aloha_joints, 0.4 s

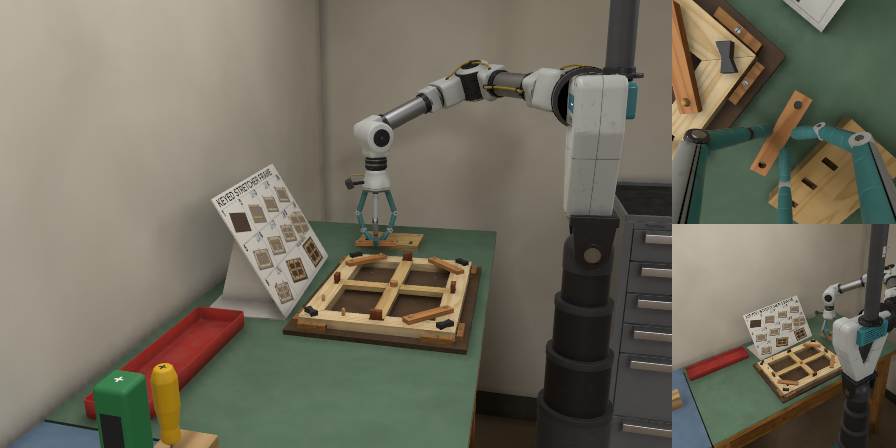R joints 99 52 -119 92 -85 68 -62, 524 -260 45, 0 0 -100, 18 -98 0, 22, tips 0 -22 199, 13 9 198, -13 9 198. Torso joints 417. Base. Camera 163 1333 556, 28 -92 -27, -96 -28 -2
[1.733, 0.905, -2.075, 1.610, -1.489, 1.183, -1.085, 0.13, 0.000, -0.022, 0.199, 0.013, 0.009, 0.198, -0.013, 0.009, 0.198, 0.417, 0.000, 0.000, 0.000]

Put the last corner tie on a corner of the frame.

[1.799, 0.910, -2.093, 1.629, -1.454, 1.217, -1.089, 0.04, 0.000, -0.013, 0.197, 0.015, 0.002, 0.198, -0.015, 0.002, 0.198, 0.415, 0.000, 0.000, 0.000]
